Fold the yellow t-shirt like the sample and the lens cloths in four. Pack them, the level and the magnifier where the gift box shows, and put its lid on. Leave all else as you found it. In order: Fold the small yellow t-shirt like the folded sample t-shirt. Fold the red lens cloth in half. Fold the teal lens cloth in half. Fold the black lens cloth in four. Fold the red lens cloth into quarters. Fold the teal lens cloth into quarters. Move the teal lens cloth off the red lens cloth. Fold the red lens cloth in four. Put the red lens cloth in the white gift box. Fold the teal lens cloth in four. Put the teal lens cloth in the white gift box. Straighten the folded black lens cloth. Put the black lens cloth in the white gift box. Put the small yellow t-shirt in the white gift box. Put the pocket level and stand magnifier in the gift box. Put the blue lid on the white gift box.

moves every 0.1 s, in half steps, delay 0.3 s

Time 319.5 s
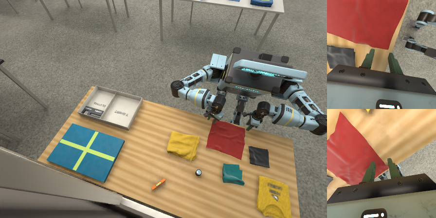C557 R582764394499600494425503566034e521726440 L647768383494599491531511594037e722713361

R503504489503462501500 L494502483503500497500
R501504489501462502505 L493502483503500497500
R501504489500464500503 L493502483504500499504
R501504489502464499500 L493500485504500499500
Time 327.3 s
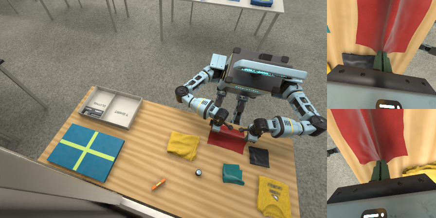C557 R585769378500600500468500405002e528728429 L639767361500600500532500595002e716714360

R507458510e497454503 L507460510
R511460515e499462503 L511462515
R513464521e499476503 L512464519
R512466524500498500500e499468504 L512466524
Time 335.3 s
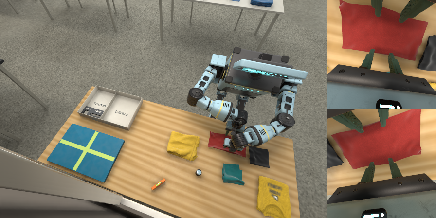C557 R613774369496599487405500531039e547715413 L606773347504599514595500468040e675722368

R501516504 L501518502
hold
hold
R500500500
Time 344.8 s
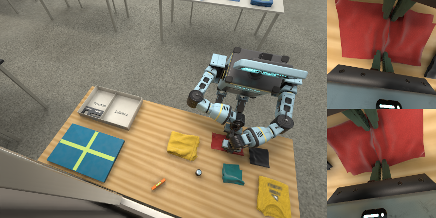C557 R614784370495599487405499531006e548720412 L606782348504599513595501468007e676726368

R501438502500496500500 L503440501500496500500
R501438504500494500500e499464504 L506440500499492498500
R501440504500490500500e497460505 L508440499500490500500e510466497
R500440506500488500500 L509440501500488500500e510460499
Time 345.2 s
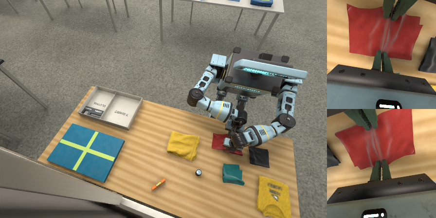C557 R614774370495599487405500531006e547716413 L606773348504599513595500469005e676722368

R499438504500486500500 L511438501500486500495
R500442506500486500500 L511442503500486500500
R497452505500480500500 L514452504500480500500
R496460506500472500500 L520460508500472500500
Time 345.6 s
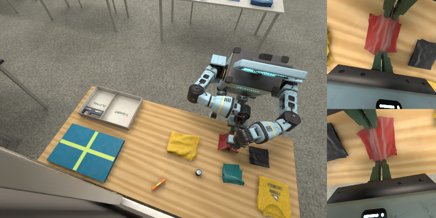C557 R614760371496599486403500523006e547708414 L608759348503599513597500477005e678714367

R494466508500466500500 L523468512500466500500
R494470508501464502500 L523470512500464500500
R496472508501464502500 L523470512502464499500
R494472506500464500500 L525472511502464499500e536480495
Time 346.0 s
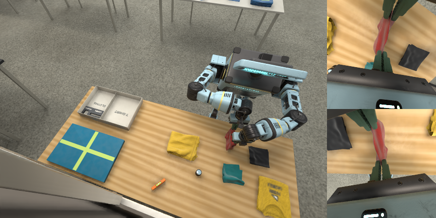C557 R613749373499599486400500502006e545703417 L612748350500599513600501498003e685708365

R494472508500464500500 L525472511500464500500
R494470508500464500500e492490509 L525470513500464500500
R496470508500464500500e494488508 L523470514500464500500
R496474506500464500500e496494506 L523474514502464499500
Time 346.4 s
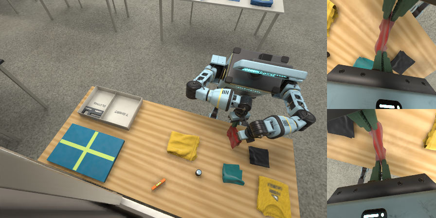C557 R612743375503599486403499475005e543703418 L618742352496599513597501525003e693704364

R497482503500464500500e495500504 L522482516502464499500
R498486501500464500500 L519484519500464500500
R500488500500464500500 L518488524500464500500
R500488500500464500500 L518488524500464500500
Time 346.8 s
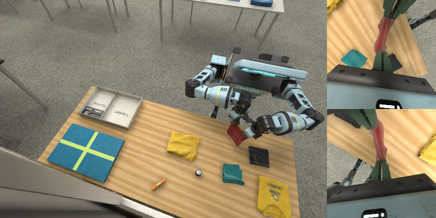C557 R611738376506599487412499452005e542701419 L622737355493599512588500548003e699702363

R501488502500464500500 L520488523500464500500
R501488502500466500500 L518488524500464500500
R500490500500464500500 L518488524502464499500
R500490500500464500500 L518488524502464499500e525480507
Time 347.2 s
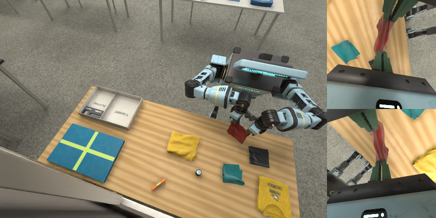C557 R611735376510599490431500427005e542702419 L627734361489599509569501572003e708699363

R498488501500464500500 L519488521500462500500
R498488501500466500500e502498499 L519488521500464500500
R500490500500472500495e504494499 L516490518500472500500
R500492500499480503500 L512494511499480498500
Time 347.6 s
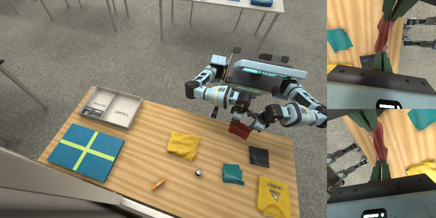C557 R611732376512599493450500413005e542703419 L630731365487599507550501587003e712696364

R498496501501490502500 L506496504
L503500501502496499500
R498502501500500500500
L504500499499500498500
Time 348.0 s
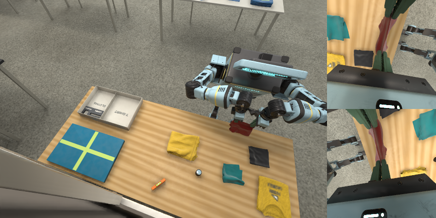C557 R611730376512599495468499405004e543703418 L633729369486599504532501595003e716693365

R498500501
hold
L501502497
hold
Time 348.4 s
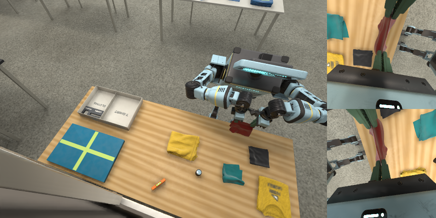C557 R611731376513599495469500405004e543703418 L634729369486599504531500595003e717693365

hold
hold
hold
hold
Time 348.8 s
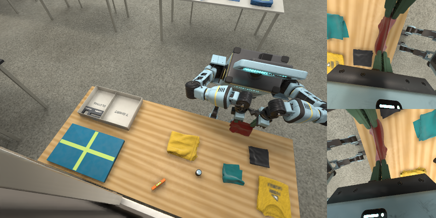C557 R611731376513599495469500405004e543703418 L633729369486599504531500595003e716693365

hold
hold
hold
hold
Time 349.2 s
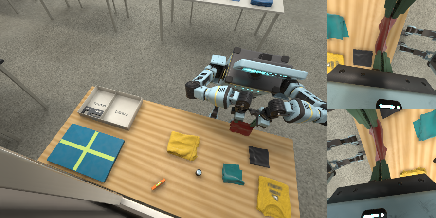C557 R611730376513599495469500405004e543703418 L633729369486599504531500595003e716693365

hold
hold
hold
hold
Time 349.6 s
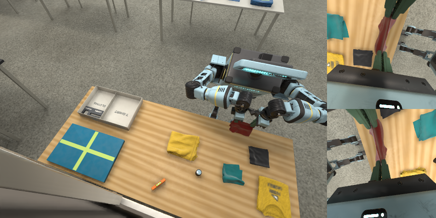C557 R611730376513599495469500405004e543703418 L633729369486599504531500595003e716693365

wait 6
B500498500
B500497500
B500495500
B500494500
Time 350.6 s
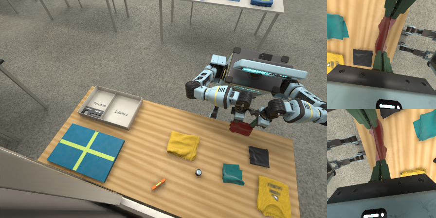C557 R611730376513599495469500405004e543703418 L633729369486599504531500595003e716693365

B500493500
B500492500
B500490500
B500489500
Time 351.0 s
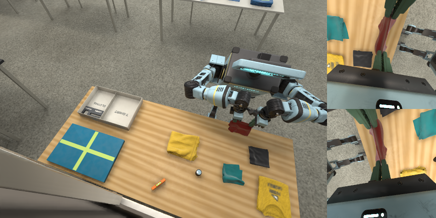C557 R608730377513599495469500405004e540703419 L631729370486599504531500595003e714693366

B500488500
B500487500
B500485500
B500484500
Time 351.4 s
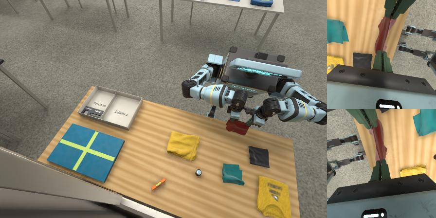C557 R605731378513599495469500405004e537703420 L627729371486599504531500595003e711693367

B500483500
B500482500
B500480500
R496500501 B500479500
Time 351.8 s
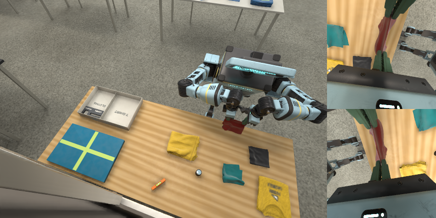C557 R597731380513599495469500405004e529703423 L620729373486599504531500595003e703693370

B500478500
B500477500
B500476500
B500475500
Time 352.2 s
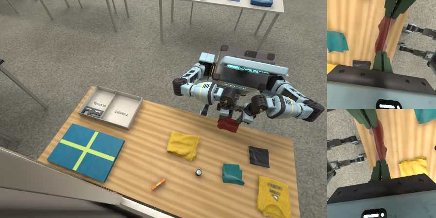C557 R589730383513599495469500405004e521703426 L611729376486599504531500595003e694693373

B500474500
B500473500
B500472500
B500471500
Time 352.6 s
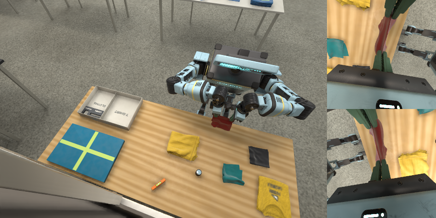C557 R580730386513599495469500405004e513703428 L602729379486599504531500595003e686693375

B500470500
B500469500
B500468499
B500467499
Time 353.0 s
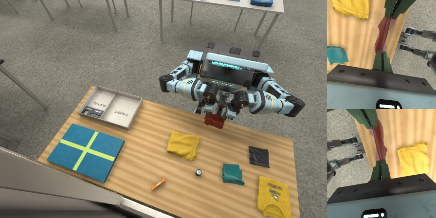C557 R566730391513599495469500405004e498703433 L589729384486599504531500595003e672693380

B500466500
B500466500
B500466500
B500464500
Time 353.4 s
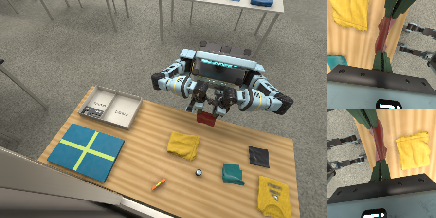C557 R552730395513599495469500405004e484703438 L575729388486599504531500595003e658693385

B500464500
B500463500
B500463500
B500462500
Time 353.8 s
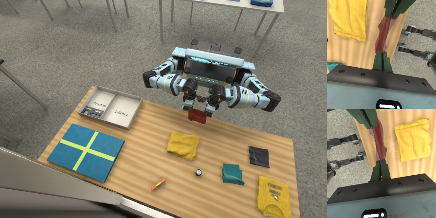C557 R537730400513599495469500405004e469703443 L560729393486599504531500595003e643693390

B500462500
B500461500
B500461500
B500460500
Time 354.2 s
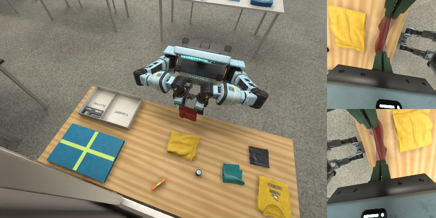C557 R522730406513599495469500405004e453703448 L544729398486599504531500595003e627693395

B500460500
B500460500
B500459500
B500459500
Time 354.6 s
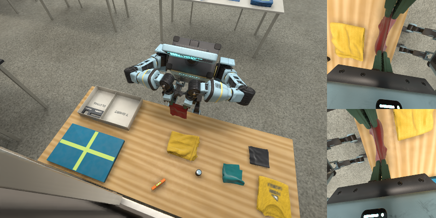C557 R505730411513599495469500405004e437703453 L527729404486599504531500595003e610693400

B500459500
B500459500
B499459500
B499459499
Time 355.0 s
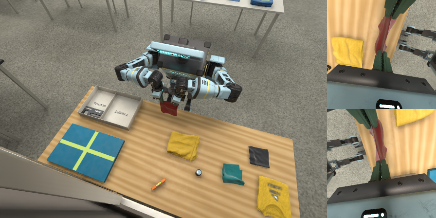C557 R488730417513599495469500405004e420703459 L510729410486599504531500595003e593693406

B500459499
B500459500
B500459500
B500460500
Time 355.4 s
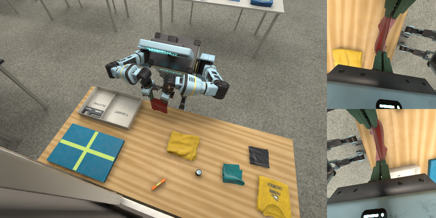C557 R473730422513599495468500405004e407703464 L495729415486599504531500595003e580693410

B500460500
B500460500
B500460500
B500460500
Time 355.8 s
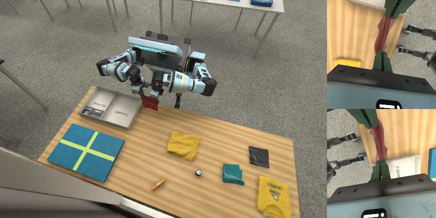C557 R456730428513599495469500405004e390703469 L478729420486599504531500595003e563693416

B500460500
B500461500
B500462500
B500462500
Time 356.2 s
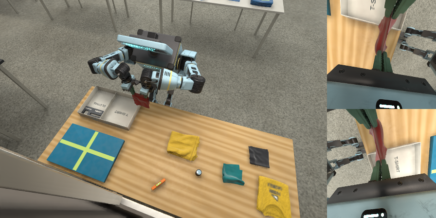C557 R439730433513599495469500405004e373703475 L461729426486599504531500595003e546693422

B500463500
B500463500
B500464500
B500464500
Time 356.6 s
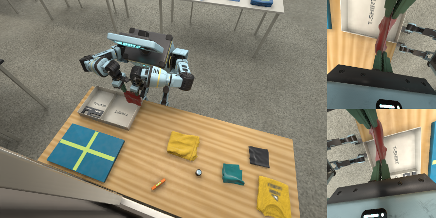C557 R423730439513599495469500405004e357703480 L445729431486599504531500595003e530693427

B500465500
B500466500
B500467500
B500467500
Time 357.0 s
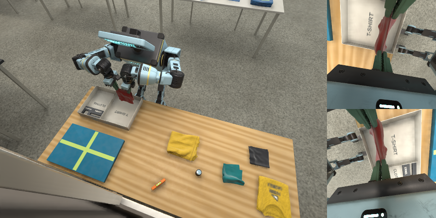C557 R408730444513599495469500405004e342703485 L430729436486599504531500595003e515693432

B500468500
B500469499
B500470499
B500471500
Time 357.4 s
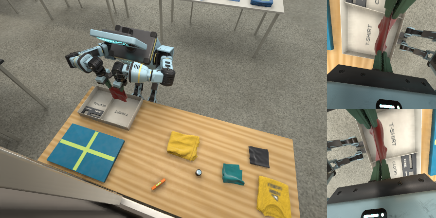C557 R392730449513599495469500405004e324703491 L415729442486599504531500595003e498693438

B500472501
B500473500
B500474500
B500475500
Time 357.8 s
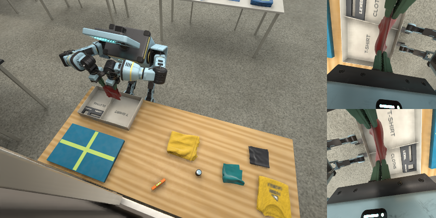C557 R381730452513599495468500405004e315703495 L404729445486599504531500595003e488693441

B500476500
B500477500
B500478500
B500479500
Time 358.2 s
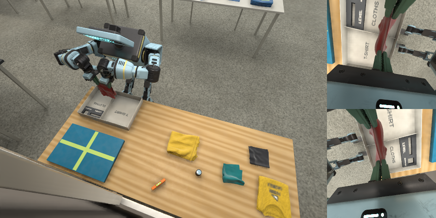C557 R369730456513599495468500405004e301703499 L392729449486599504531500595003e475693445

B500480500
B500482500
B500483500
B500484500
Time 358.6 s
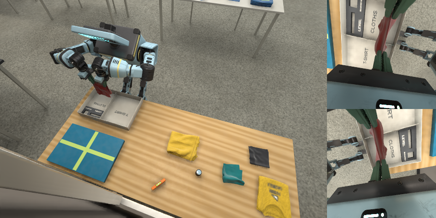C557 R361730459513599495468500405004e295703501 L384729452486599504531500595003e468693448

B500485500
B500487500
B500488500
B500489500
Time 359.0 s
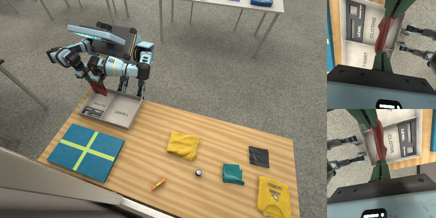C557 R354730462513599495468500405004e286703504 L376729454486599504531500595003e459693451

B500490500
B500492500
B500493500
B500495500
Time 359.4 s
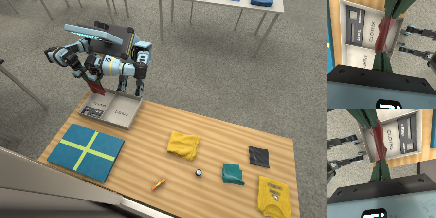C557 R349730463513599495468500405004e282703505 L372729456486599504531500595003e455693452

B500496500
B500497499
hold
hold
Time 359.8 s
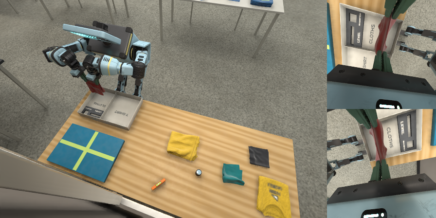C557 R347730464513599495468500405004e279703506 L369729457486599504531500595003e452693453

hold
hold
hold
R504508505500500500500 L504508505500500500500
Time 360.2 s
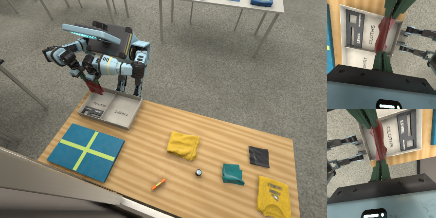C557 R346730464513599495468500405004e278703507 L369729457486599504531500595003e452693453

R510518511 L512518511
R516528518 L518528517
R520536523 L522536522
R521540525 L525538524
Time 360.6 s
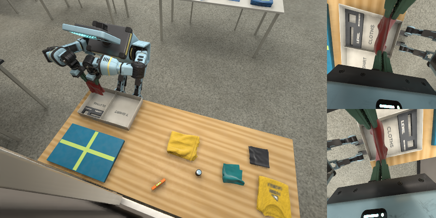C557 R347732465513599495469500405004e278704507 L370731458486599504531500595003e453694453

R519540525 L524538522501500497500
R515542520502500499500 L521542518
R511544515504500499500 L516544516503500497500e514514498
R505548509508502499500 L509548508505500496500
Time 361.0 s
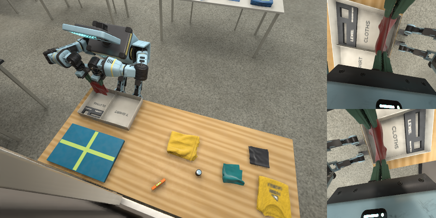C557 R351739470513599495469499405004e278707506 L374738462486599504531500595003e457696452

R499550503510502499500 L504548501507500496500
R494550489511500496500e496528499 L499548490511500496500
R491546480511500496500 L496546480513500496500
R489540472514502498500 L493542473513500494500
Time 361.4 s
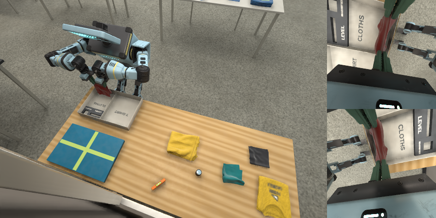C557 R354749473514599499469504405004e278712505 L376748465488599507531497595003e459700451

R488536468514500498500 L491536467513500494500
R485534467511500496500 L490534463513500496500
R484534465511502496500 L490534463511500496500
R486534465512502498500 L490534463511500494500
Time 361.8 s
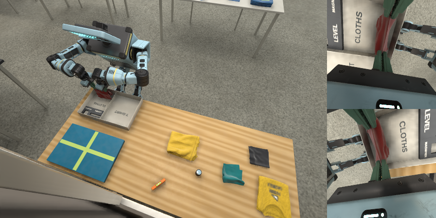C557 R352758468518598508469514406004e278718504 L375757461491598517531487594003e458707449

R486534465512500498500 L492534463511500494500
R486534465510500497500 L492534463511500494500e476516497
R484534465510500497500 L490534463509502495500
R484532463510500499500 L490532463508502498500
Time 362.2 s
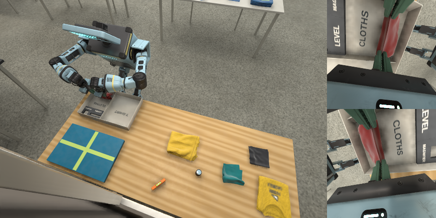C557 R350766459521596518470524408004e282725501 L372765452494596527530476592003e452715448

R484532463508502499500 L490534463508500498500
R486534463508502499500 L491534461507500496500
R484532465508500499500 L492532463507500496500
R487526473506500500500 L494526468507500496500
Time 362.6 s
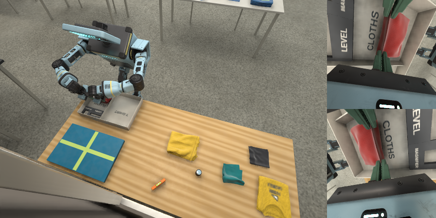C557 R347773452523594525470531410004e286729499 L369772444495594533530469590003e446719447

R491520480504502499500 L497520478
R492512490
R495504497501500502500 L501504496
hold
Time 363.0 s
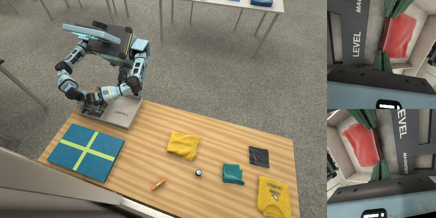C557 R345779445525592529471536411004e292731496 L367777438497592538529464589003e440723448

hold
R494500496499500503515 L503506495500502500515
R491500492497502503525 L503506491497502499525
R492498490493502504500e494488502 L503504489492500501500
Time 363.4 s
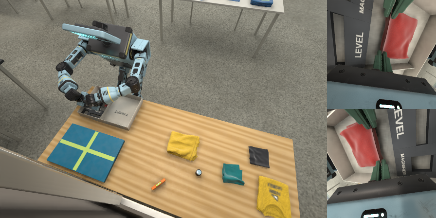C557 R345779445525592529471536411004e292731496 L367778438497593538529465589003e439723448

R494498489489500506526e492486502 L496498489487500504507
R496496487485500505500 L495496485483500506500
R494498481483500506527 L493496479483500506500
R493494477481500506500 L493494477483500506500
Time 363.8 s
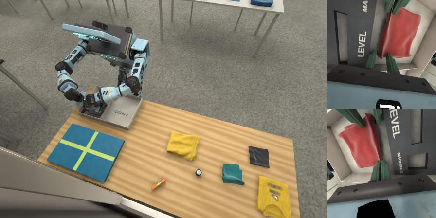C557 R343779443523594525470531410004e292730496 L367779436497594534530468590029e440723448

R493490477481500506507 L492490475481500506507e511480501
R492470482483500506500 L496470480481500506500e513470500
R492450490483500506503 L500450487481500506504e517462501
R495434504481500506500 L506436498481500506500
